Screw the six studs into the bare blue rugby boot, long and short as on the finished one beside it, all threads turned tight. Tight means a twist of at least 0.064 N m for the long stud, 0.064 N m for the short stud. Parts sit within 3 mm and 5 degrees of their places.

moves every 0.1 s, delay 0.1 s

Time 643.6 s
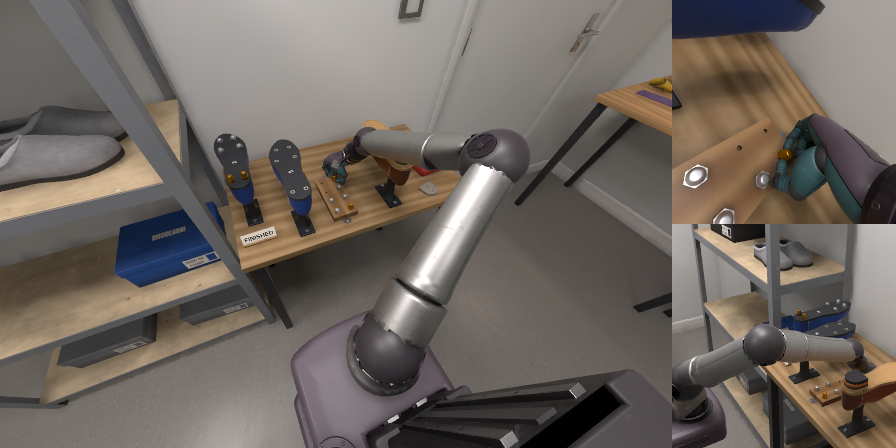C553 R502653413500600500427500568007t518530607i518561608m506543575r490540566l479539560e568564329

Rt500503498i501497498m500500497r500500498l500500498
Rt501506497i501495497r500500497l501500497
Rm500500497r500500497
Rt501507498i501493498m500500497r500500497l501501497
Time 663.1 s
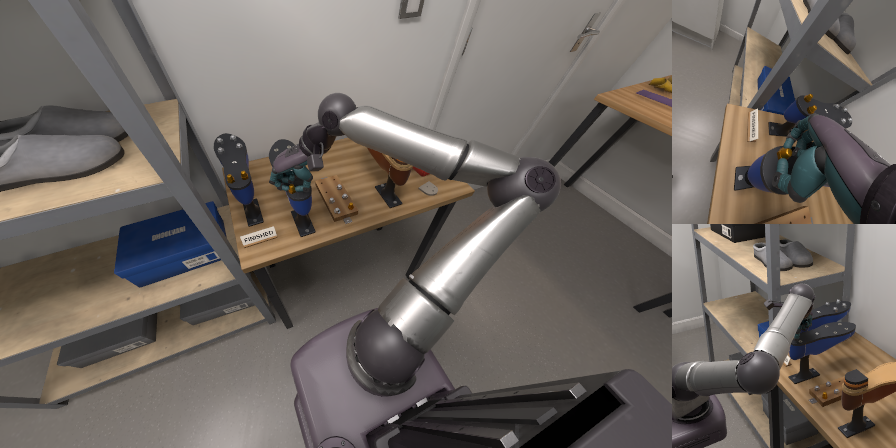C553 R476614361500600500402500519005t517532606i518561608m507544573r490540565l479540559e583574323

R502500498500563500500t501508497i502490495m500500497r500500497l501500497
R502500498501563501500i502489495m500500497r500500497
R501500498501563501500m500500497l501501498
R501500498501565501500m500500497r500500497l500500498
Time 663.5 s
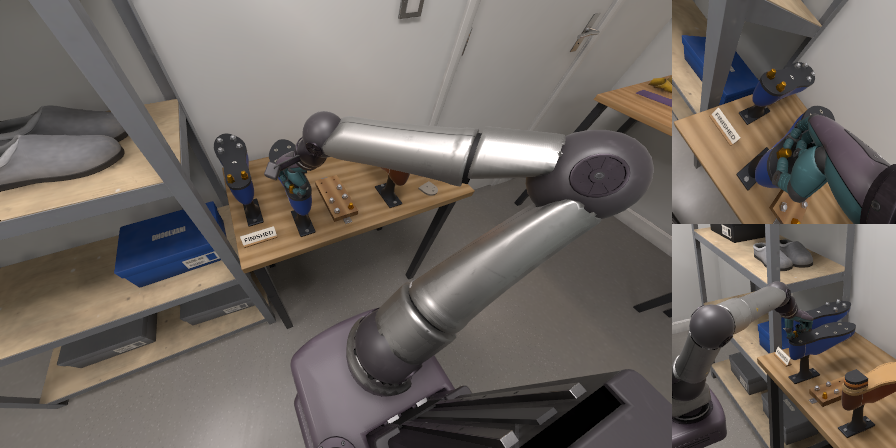C553 R477614361501600499436501577004t518533606i518561608m507544569r491540561l479540555e573547299

R501501497501568500500m500500497l500500498
R500501497501571500500m500500497r499500497l500500498
R500501498501570500500
R500501498501565500500t500505498i501492496m500500498r500501499e382503461
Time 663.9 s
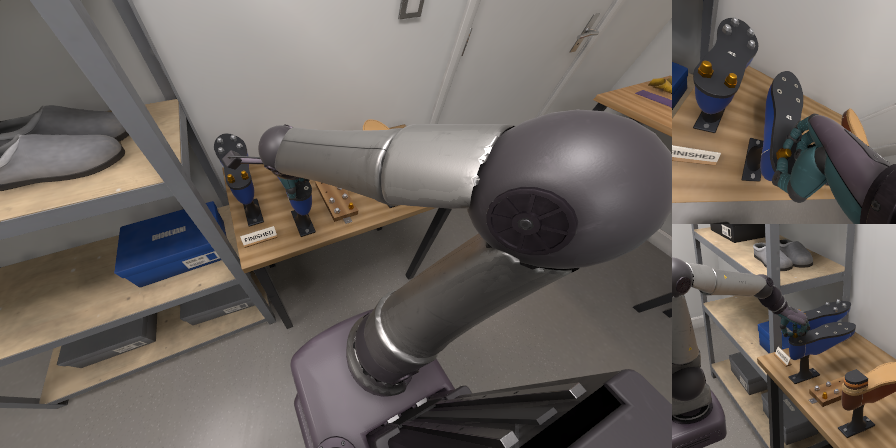C553 R477614361500600499506501600004t518533606i518560609m507544565r490540558l479540553e540529276

R500501498501547500500t500502499i500497499m500500501r500500501
R500501499501524500500t500499500i500501500l500500501
R500500500500491500500t501497500i500504500r500500501
R501500501500464500500t500495500i499505500
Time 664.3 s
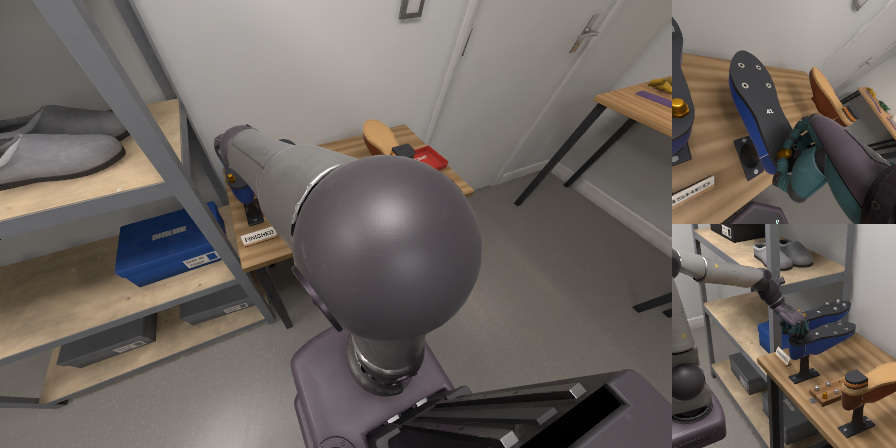C553 R477614360500600500551500586005t518532606i518561609m507544566r490540559l479540553e511530266

R501500501500446500500t500494501i499506499m500500504r500500503l500500502e600497535
R501501501500437500500t499497500m500500506r500500504
R499500501500434500500i500501499m500500506r500499503
R499500501501435500500m500500505r500500502l500500502
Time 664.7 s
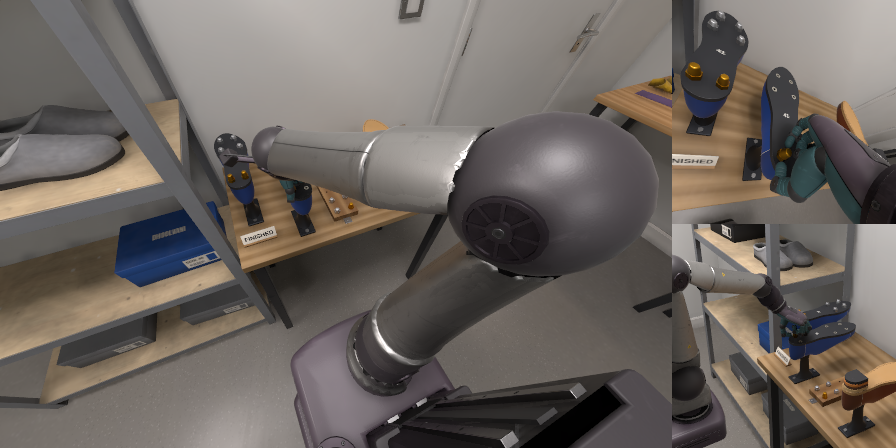C553 R477614361500600499496501600014t517527606i517568608m507544570r490540562l478540555e536528274

R500500501501436500500r500500502
R500500501501437500500
R500500501500437501500r500500502l500500502
R499501501500435500500r500501502l501499503e556596588
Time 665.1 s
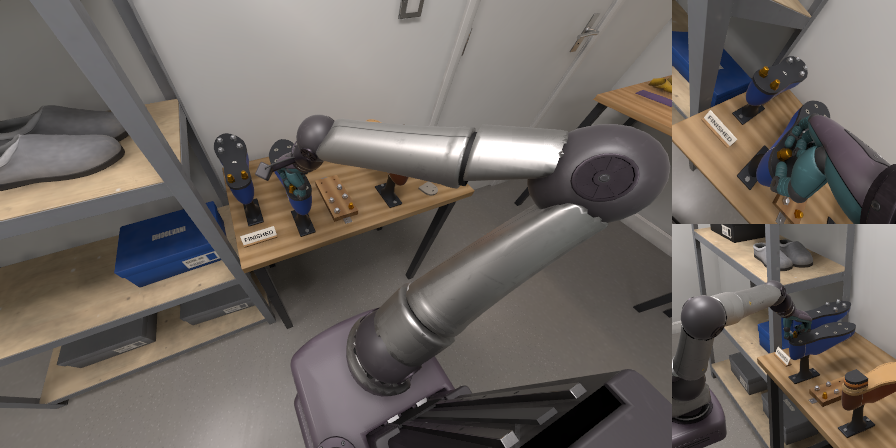C553 R477614361501600500432500573013t517527606i517567608m507543574r491540564l478540557e569543295

R499501501500432500500t500502500i500498500
R499502501500444501500t500505500i500495500
R499502500500464501500
Ri500495500
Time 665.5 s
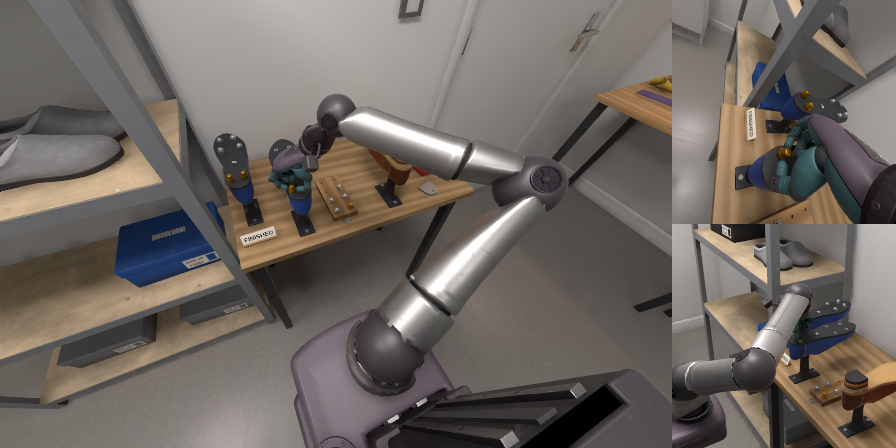C553 R476614361500600500401500514009t517530606i518564608m507543574r491540566l479539560e583571321

Ri500495500
R501499499500498500500t500501500i500501500
Rt501500499i501498498
Rt501503498i501494497m500500497r499500497l500500498
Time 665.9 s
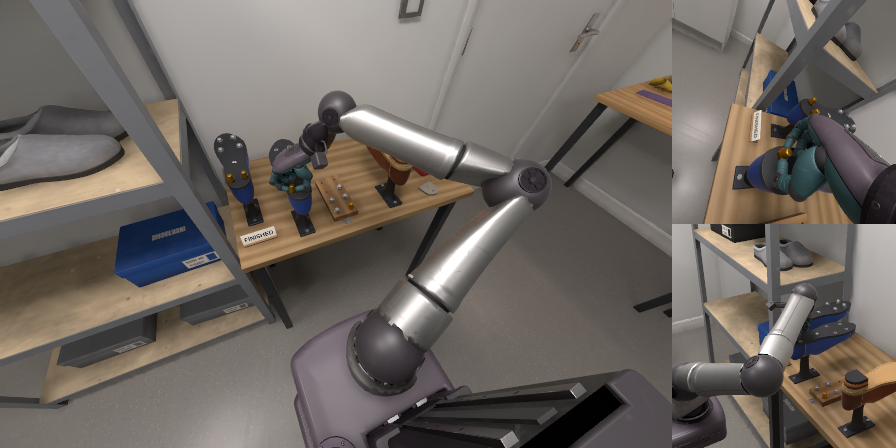C553 R476614361500600500400500505006t517532606i518562608m507543574r491540566l479539560e583576326

Rt501506496i502490495
R500499499500501500500m500500497l501500497
R501500499500515500500t501507497i502490495m500500497r500500497l501500497
R502500498500536500500m500500497
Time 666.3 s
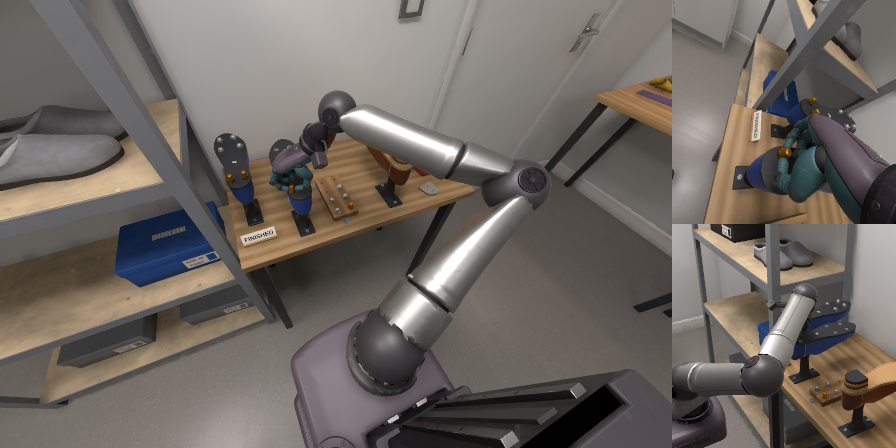C553 R476614361500600500400500506005t518533605i518561608m507544571r490540563l479539557e583577326

R502500498500552500500t500506498i501491496m500500497r500500497l500500498e490430439
R502500497500561500500t500507497i502490495m500500497r500501497l500500498
R502500497501563501500m500500497l500500498e449411418
R501501497501563501500m500500497r500501497l500501498
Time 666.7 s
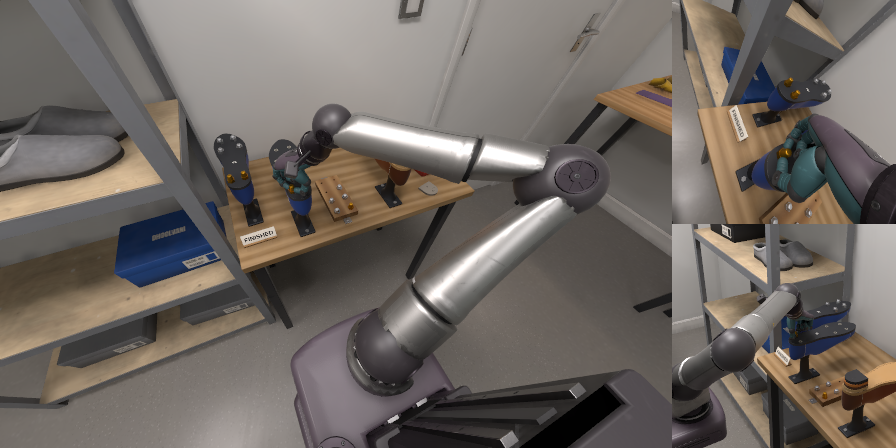C553 R476614361501600500413501549004t518533606i518561608m507544567r490540560l479539555e580559310

R501501497501563501500m500500497l500501498
R500501497501565500500
R500501498501566500500m500501498r500501499l500501499
R500501498501566500500
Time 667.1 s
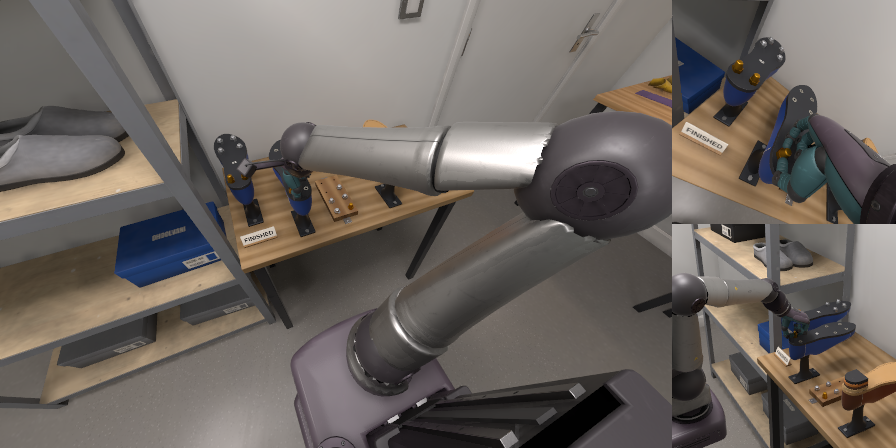C553 R477614361500600499474501597005t518533606i519561608m507544564r490541557l478540552e555534285

R500501498501564500500e380493450
R499501498501561500500r500501499l500501499
R499501499501558500500t500506498i501491496e395516473
R499501499501544500500t500503499i500496498e428515489
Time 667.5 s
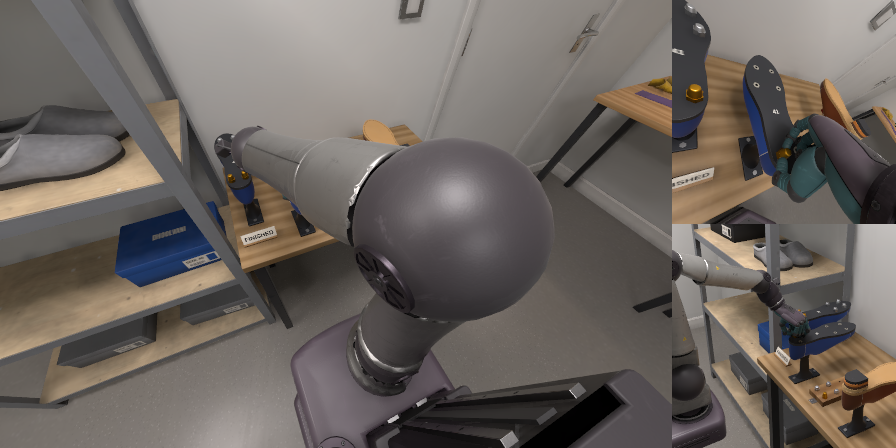C553 R477614360500600500542500591005t519533606i519561608m507545563r490542556l478542551e519528268

Rt500499500i500501500r500499501l500499501
R500501501500495500500t501497500i500503500
R501500501500467500500t500495500i500505500
R502499501500447500500
